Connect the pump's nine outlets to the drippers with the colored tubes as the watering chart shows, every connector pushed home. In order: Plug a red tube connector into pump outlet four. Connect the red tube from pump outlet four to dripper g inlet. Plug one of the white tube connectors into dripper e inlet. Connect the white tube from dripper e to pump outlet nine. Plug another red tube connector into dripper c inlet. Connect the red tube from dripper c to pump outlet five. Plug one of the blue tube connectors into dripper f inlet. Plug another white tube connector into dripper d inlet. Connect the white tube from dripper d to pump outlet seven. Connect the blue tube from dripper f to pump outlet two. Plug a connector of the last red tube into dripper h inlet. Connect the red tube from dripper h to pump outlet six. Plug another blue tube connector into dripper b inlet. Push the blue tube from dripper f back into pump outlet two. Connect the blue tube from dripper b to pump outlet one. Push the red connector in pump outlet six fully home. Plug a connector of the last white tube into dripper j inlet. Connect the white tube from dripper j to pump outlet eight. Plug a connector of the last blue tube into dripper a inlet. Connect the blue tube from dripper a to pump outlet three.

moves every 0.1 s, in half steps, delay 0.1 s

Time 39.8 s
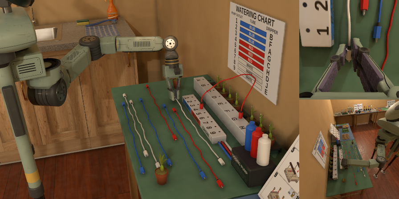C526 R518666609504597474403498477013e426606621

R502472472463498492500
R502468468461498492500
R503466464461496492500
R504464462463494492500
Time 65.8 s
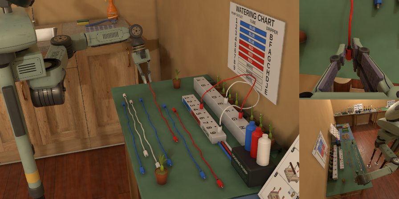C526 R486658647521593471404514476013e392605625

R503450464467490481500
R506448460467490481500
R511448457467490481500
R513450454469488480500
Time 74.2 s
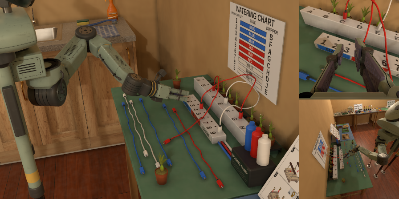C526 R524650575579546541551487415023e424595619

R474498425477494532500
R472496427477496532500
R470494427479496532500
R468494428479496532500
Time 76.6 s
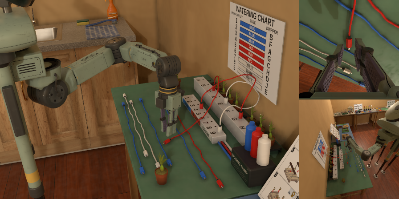C526 R506659524495600495571500430023e459605601

R501534504
R500530500
R500524500
R500514500
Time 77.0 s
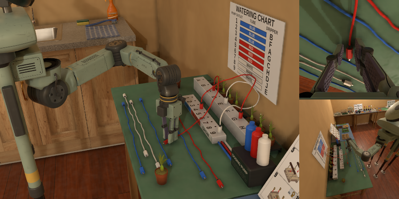C526 R507668525497600497570500429023e458608602

R500506500502500500500
R500506500
R500506500500500500477
hold
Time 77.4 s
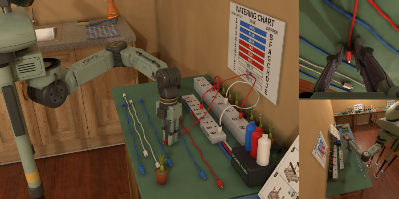C526 R507670525498600498570500429023e459609602

R500506500500500502500
hold
R498504502
hold
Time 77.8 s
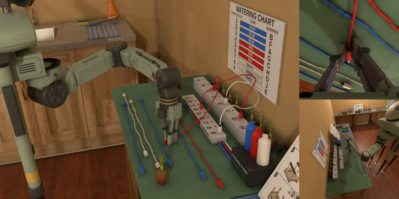C526 R508670525499600497570499429014e459609602

hold
hold
hold
hold
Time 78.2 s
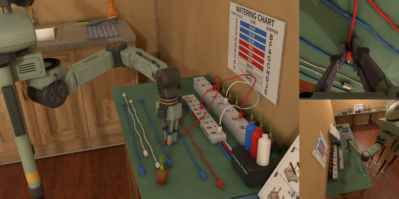C526 R507670525498600497570499429013e459609602

R501486506506504489500
R504470509513506476500
R508458512517508469500e485452503
R512458519517510469500e481448502
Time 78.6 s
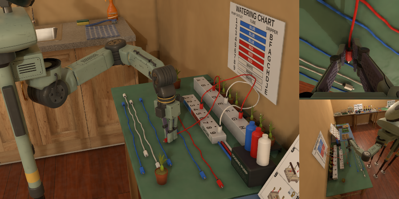C526 R508667526507600502568497427013e457606603

R515460526517510469500
R518464530517510469500
R520468531517510469500
R524470533517510469500
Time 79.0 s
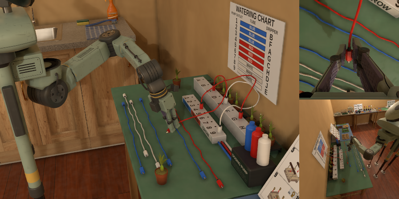C526 R511658531531594513561491421013e452596604

R527472536517510467500
R529476539517508467500
R532480541517508467500e468482516
R532484541517510469500
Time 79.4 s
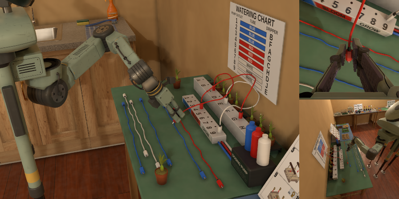C526 R517652539553582521553488416013e446592607

R534488542515510466500
R534492542515510466500
R532498541515510466500
R529502540517508469500
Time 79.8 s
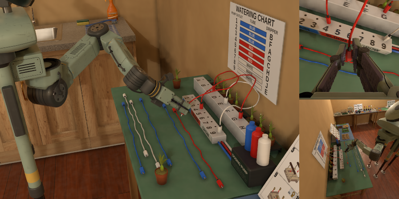C526 R524649548573564526543486411013e439591611

R527504538519508469500
R523504535519510469500
R520506531519510469500
R519506528520510469500
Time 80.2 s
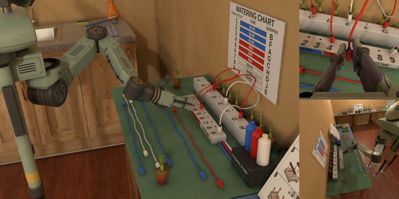C526 R530650556587542527534490407013e435595615

R522504523520510469500
R525506519519512469500
R532510515515510475500
R538512512510508480500
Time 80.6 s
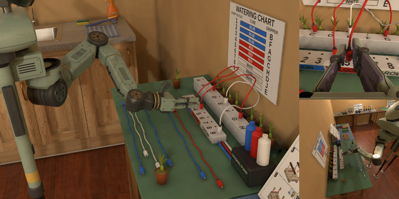C526 R535651562595517524525497403013e434603617

R541512508506506489500
R537512508
R524508505
hold
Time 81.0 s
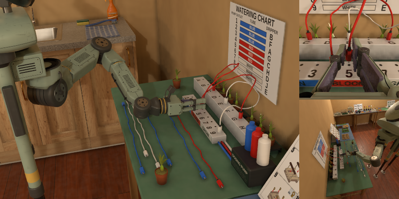C526 R543654564598507521521500402013e437608617

R500500500
Re502492498
hold
hold
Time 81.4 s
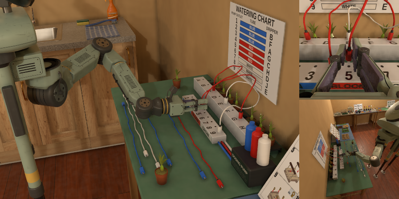C526 R544655564598507521521500402013e438608617

hold
R500508500
R500514500
R500518500
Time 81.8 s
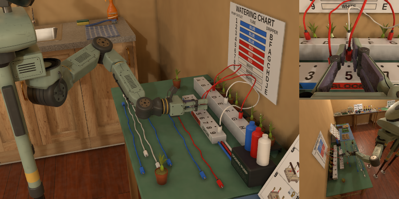C526 R544655564598507521521500402013e438608616

R500518500
R500520500
R500522500
R500528500
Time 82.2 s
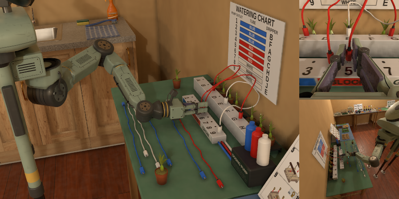C526 R544658564598506521521500402013e439611616

R500532500
R502526500
hold
hold
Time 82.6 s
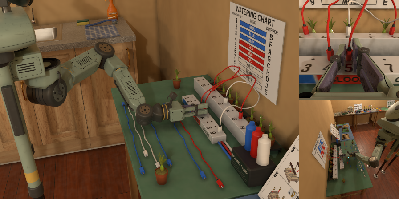C526 R544660564598504521521500402013e439614616

R502510500
R502496500
R502494500
hold
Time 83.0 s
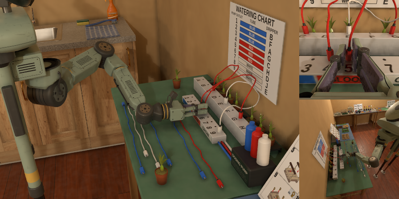C526 R544660564598506521521500402013e439613616

hold
hold
hold
hold
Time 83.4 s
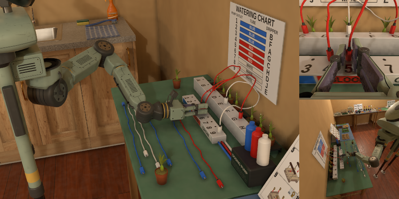C526 R544660564598508521521500402013e439612616

R500498500500500498514
R500500500500500498511
hold
R496504499
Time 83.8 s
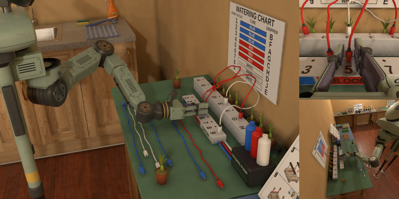C526 R544659564598507521521500402024e439612616

R480494496
R462486494
R453484490495498505500
R455484491488496510500e478474508
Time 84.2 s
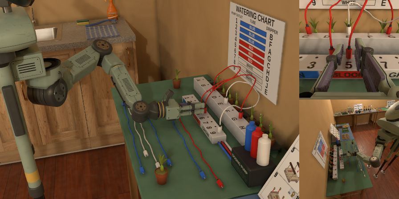C526 R539658563598507521521500402024e437611617

R467486493481496514500
R478490498475492522500
R486488497472490525500
R493488496473490523500
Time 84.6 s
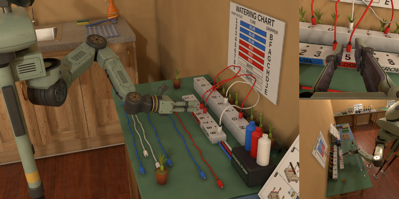C526 R532655562594523523526488404024e432605619

R497488495475488523500
R499488494475486523500
R500488488475484523500
R502488482475482522500
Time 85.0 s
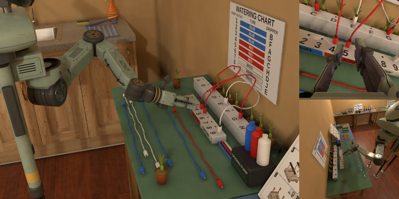C526 R531652560586544525538475411024e431600618

R503488474475480522500
R502486468475480522500
R501486455477478522500
R501488447477478522500
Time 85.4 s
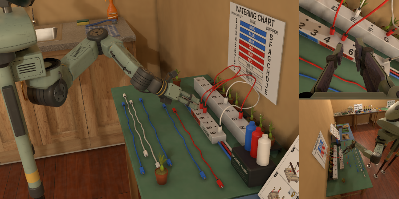C526 R532649554574561527555467424024e437597614

R499490436478478520500e564490454
R498492430480476520500
R496492420480476520500
R496494411478476518500
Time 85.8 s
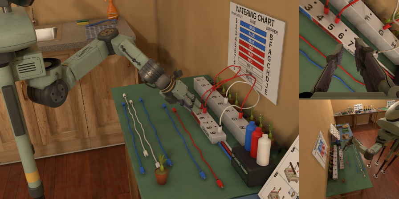C526 R531647540559576527573466441024e451595605

R494494409478476518500
R495496403478476518500e564502425
R496498401480476516500e559502422
R496500397478474516500e555508419
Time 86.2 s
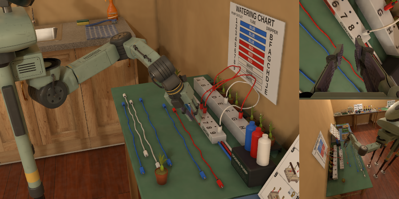C526 R530646520543587523586468461024e466597590

R496502397478474518500
R498504398478474518500
R499508404478476516500
R501510402478474516500e531516429
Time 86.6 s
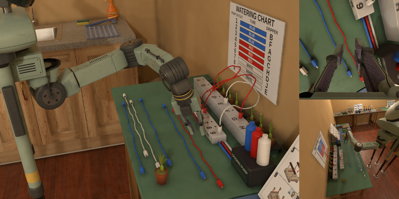C526 R530647497527595515596476484024e478599573

R504510411479474514500
R505512415479474514500
R505516427478474516500
R504516438478474516500
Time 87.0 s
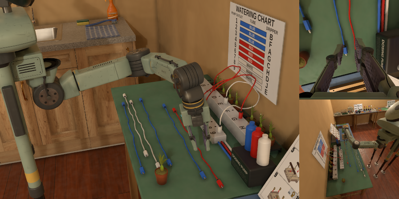C526 R531649478513599504599486506024e484604557

R506516452477474514500
R504518468479476514500
R501512486488484508500
R499504496495494503500
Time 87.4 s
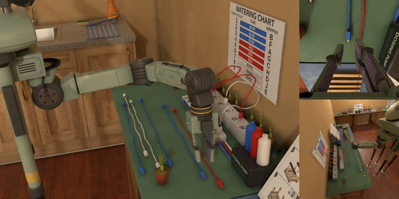C526 R532653469503600491597500525024e486610551

hold
hold
hold
hold
R498524510504506501497e499500506
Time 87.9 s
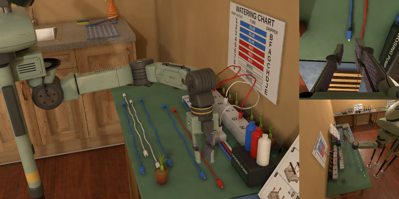C526 R532653469502599490597500526024e486611552

R498546520508510502500
R498552522510510502500
R496548520508510502500
R498542512
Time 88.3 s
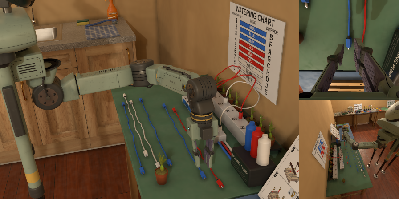C526 R531660472501600494598500521021e486613553

R501536506502502500500
R500530500
R500524500
R500514500
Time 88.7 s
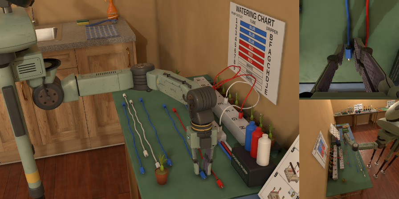C526 R531668474500600497598500518021e486618554

hold
hold
R500506500500500500479
hold
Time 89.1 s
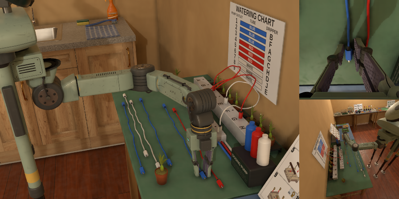C526 R531670474501600497598500518021e486618554

hold
hold
hold
hold
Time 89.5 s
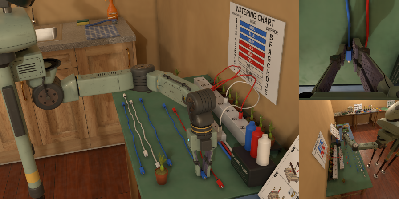C526 R531670474501600497598499518014e486618554

hold
hold
hold
hold
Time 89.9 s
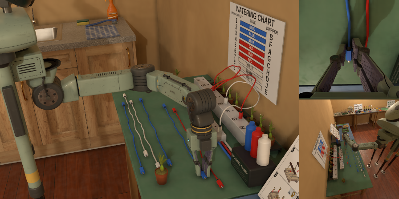C526 R531670474501600497598499518013e486618554

R497484505507508497500
R497464514514518491500e498460500
R497448526517524485500
R498446538519526486500
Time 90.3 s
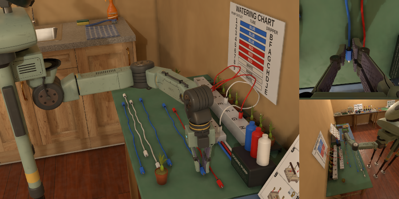C526 R531665476506600503599494509013e486615554

R500450549521526486500
R501452557521526486500
R501456567520526484500
R503460574520526484500e477460552
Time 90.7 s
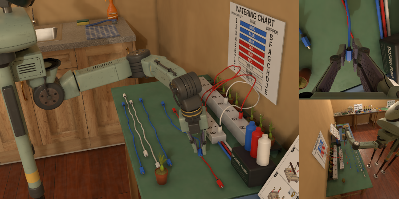C526 R530654487519597515598483488013e484606559

R504466578522526484500e472458556
R506470579522526484500e468462559
R508474583522526484500
R509476586522526484500
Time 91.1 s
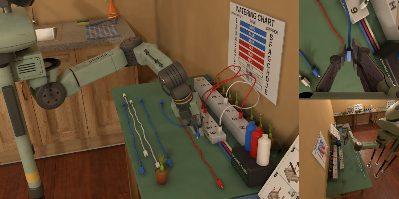C526 R531647504535590524590474465013e478597571

R510480582522524484500
R510484580522524482500
R511490576522524482500e451478561
R510492573520524482500
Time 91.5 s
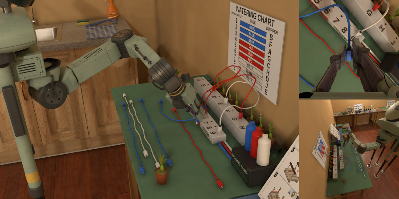C526 R533643522551580530578471445013e469593585

R507494565520524482500
R508496561522524482500
R508500553522522480500e458508547
R505502546520522480500e461528549
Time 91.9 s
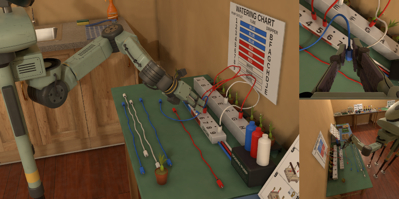C526 R535642536567567531562472427013e458590597

R503502537520522480500e463524541
R502502531523522478500
R500504520523520478500
R499506514521518478500
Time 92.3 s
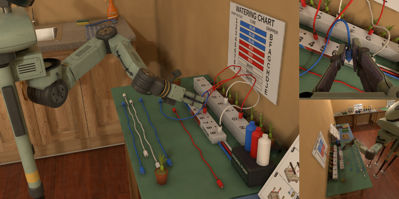C526 R536642543581551529545476414013e449594606

R500506510523518476500
R501506506523516476500
R505504505523514476500
R507504504524512474500
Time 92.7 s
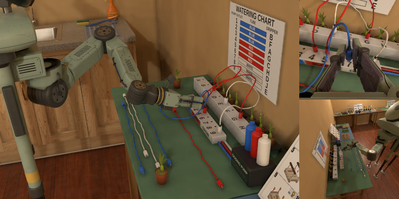C526 R536643545591533525532484406013e446594608

R510506500526510475500
R518506502524508474500
R544506507518506483500
R571508514510502490500e523506486
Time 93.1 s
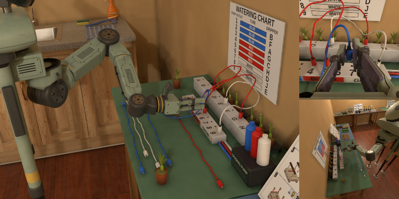C526 R538644546597511522522496403013e449597607

R588508518
R592508519
R588506518
R574506515
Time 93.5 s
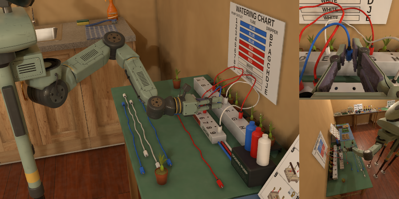C526 R558646550597506522522500402013e454600604

R559504512
R547502510
R525500505
R508500502
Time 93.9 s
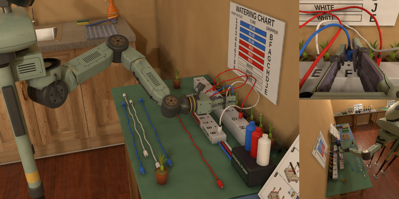C526 R570647552598506521521500402013e458603601

hold
hold
R500502500
R500508500e503496496
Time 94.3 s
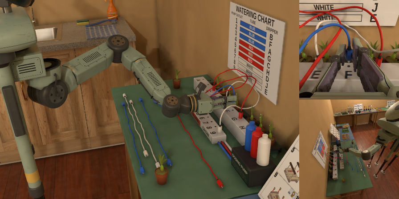C526 R570647552598506521521500402013e458603601

R500514500e502500498
R500516500
R500518500
R500520500
